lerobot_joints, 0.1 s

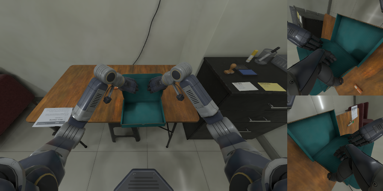R joints 26 55 -52 91 50 -85 -72, 575 -92 180, 61 -20 -76, -10 94 -32, 62, tips 15 6 124, 21 83 125, 4 84 125, -12 79 121, -26 81 109. L joints 23 51 -46 95 42 -89 -70, 566 102 182, 60 26 -76, 1 95 33, 63, tips 15 -4 124, 21 -82 125, 4 -83 125, -13 -78 122, -26 -81 109. Torso joints 528. Base. Head 0 48. Camera 113 0 638, 67 0 -75, 0 -100 0
{"right_j1.pos": 25.7, "right_j2.pos": 55.3, "right_j3.pos": -51.6, "right_j4.pos": 91.0, "right_j5.pos": 50.3, "right_j6.pos": -84.8, "right_j7.pos": -72.4, "right_grip.pos": 65, "right_thumb_x.pos": 14.6, "right_thumb_y.pos": 6.0, "right_thumb_z.pos": 123.8, "right_index_x.pos": 21.0, "right_index_y.pos": 82.7, "right_index_z.pos": 125.2, "right_middle_x.pos": 4.1, "right_middle_y.pos": 83.8, "right_middle_z.pos": 124.9, "right_ring_x.pos": -12.3, "right_ring_y.pos": 79.0, "right_ring_z.pos": 121.3, "right_little_x.pos": -25.6, "right_little_y.pos": 81.4, "right_little_z.pos": 109.1, "left_j1.pos": 23.2, "left_j2.pos": 50.6, "left_j3.pos": -45.8, "left_j4.pos": 94.7, "left_j5.pos": 42.3, "left_j6.pos": -89.3, "left_j7.pos": -69.5, "left_grip.pos": 66, "left_thumb_x.pos": 15.1, "left_thumb_y.pos": -4.4, "left_thumb_z.pos": 124.1, "left_index_x.pos": 21.0, "left_index_y.pos": -82.1, "left_index_z.pos": 125.3, "left_middle_x.pos": 4.1, "left_middle_y.pos": -83.3, "left_middle_z.pos": 125.3, "left_ring_x.pos": -12.7, "left_ring_y.pos": -78.5, "left_ring_z.pos": 121.7, "left_little_x.pos": -26.2, "left_little_y.pos": -80.9, "left_little_z.pos": 109.0, "t1.pos": 528.4, "forward.pos": 0.0, "left.pos": 0.0, "turn_left.pos": 0.0, "pan.pos": 0.0, "tilt.pos": 48.0}

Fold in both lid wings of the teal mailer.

{"right_j1.pos": 26.8, "right_j2.pos": 55.5, "right_j3.pos": -51.1, "right_j4.pos": 90.2, "right_j5.pos": 52.5, "right_j6.pos": -85.0, "right_j7.pos": -76.0, "right_grip.pos": 63, "right_thumb_x.pos": 14.7, "right_thumb_y.pos": 8.4, "right_thumb_z.pos": 123.8, "right_index_x.pos": 21.0, "right_index_y.pos": 82.9, "right_index_z.pos": 125.2, "right_middle_x.pos": 4.1, "right_middle_y.pos": 83.5, "right_middle_z.pos": 124.9, "right_ring_x.pos": -12.4, "right_ring_y.pos": 78.8, "right_ring_z.pos": 121.3, "right_little_x.pos": -27.4, "right_little_y.pos": 81.2, "right_little_z.pos": 109.3, "left_j1.pos": 24.8, "left_j2.pos": 50.5, "left_j3.pos": -45.4, "left_j4.pos": 94.2, "left_j5.pos": 44.8, "left_j6.pos": -89.4, "left_j7.pos": -73.6, "left_grip.pos": 60, "left_thumb_x.pos": 14.8, "left_thumb_y.pos": -10.4, "left_thumb_z.pos": 124.2, "left_index_x.pos": 20.9, "left_index_y.pos": -81.6, "left_index_z.pos": 125.3, "left_middle_x.pos": 4.2, "left_middle_y.pos": -82.5, "left_middle_z.pos": 125.5, "left_ring_x.pos": -12.8, "left_ring_y.pos": -78.1, "left_ring_z.pos": 121.6, "left_little_x.pos": -27.6, "left_little_y.pos": -80.8, "left_little_z.pos": 109.1, "t1.pos": 528.4, "forward.pos": 0.0, "left.pos": 0.0, "turn_left.pos": 0.0, "pan.pos": -0.1, "tilt.pos": 48.1}
